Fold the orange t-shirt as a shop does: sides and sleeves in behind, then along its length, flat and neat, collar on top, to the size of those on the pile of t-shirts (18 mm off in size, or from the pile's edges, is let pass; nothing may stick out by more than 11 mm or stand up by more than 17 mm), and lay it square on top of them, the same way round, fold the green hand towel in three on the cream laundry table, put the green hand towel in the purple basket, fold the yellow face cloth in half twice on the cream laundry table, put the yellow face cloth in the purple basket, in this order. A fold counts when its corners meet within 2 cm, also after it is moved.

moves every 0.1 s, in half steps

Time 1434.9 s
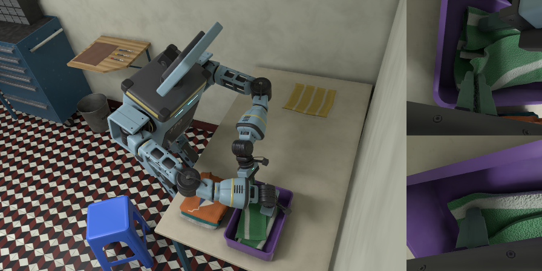C545 R531837454515594531459534415000e448770449 L513822469518590459450473418005e532753560

L493486507493500481500
L493488507493500481500e497482494
L493488507493498481500
L491488508491498481500
L491492510493500481500
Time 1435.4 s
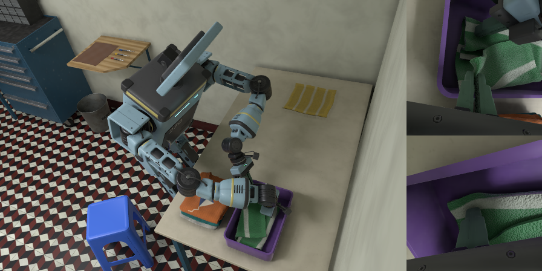C545 R531837454515594531459534415000e448770449 L511819471534582453446476419005e531750559

L491494510493500483500
L491496510493500485500
L491496508496500488500
L493498505497500492500
hold
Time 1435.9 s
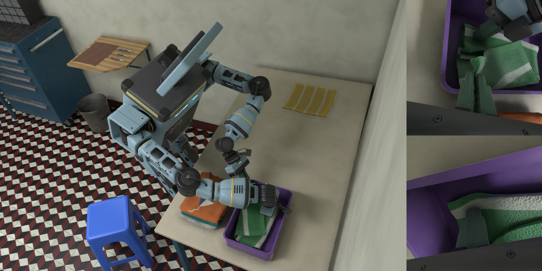C545 R531837454515594531459534415000e448770449 L509817473544574449443479421005e530750557

hold
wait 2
R500500500
R500492498498500500500
R500482498
R498472498496500503500
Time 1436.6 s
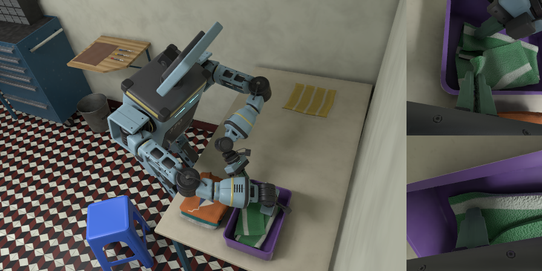C545 R531835454515594530459533415000e447769448 L509817473544574449443479421005e530750557

R498466498494502503500
R500472498493508505500
R500482498493518505510
R500490498495526505508
R499492496495532507506
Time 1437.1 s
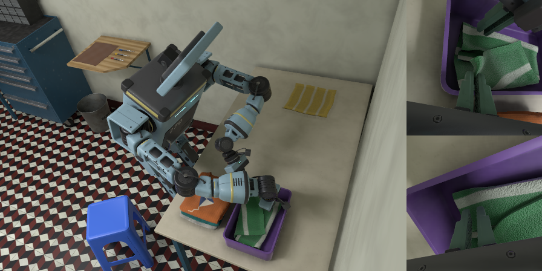C545 R531829453514596523447527419008e446765445 L509817473544574449443479421005e530750557

R498494500495534507500
R498494502493534507505
R498496500493534507500
R498496500495534507503
R496498503495534507500
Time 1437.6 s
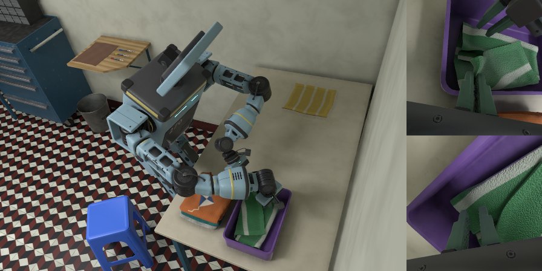C545 R530827454513598513423518439016e446763444 L509817473544574449443479421005e530750557

R496498503495534507503
R496500503495534507500
R498500502495534507505
R498500502495534507500
R499500504499536506506
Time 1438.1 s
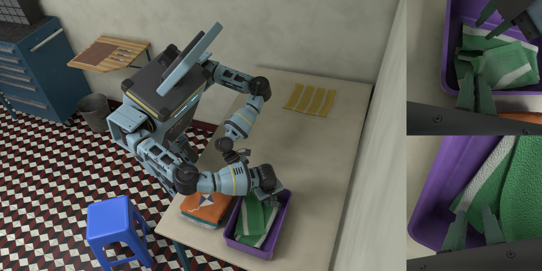C545 R530827454510599504406510467024e448761446 L509817473544574449443479421005e530750557

R497502505501536504500
R497502505503534504505
R497504505503534506500
R499504506503534506505
R499506508503534504500
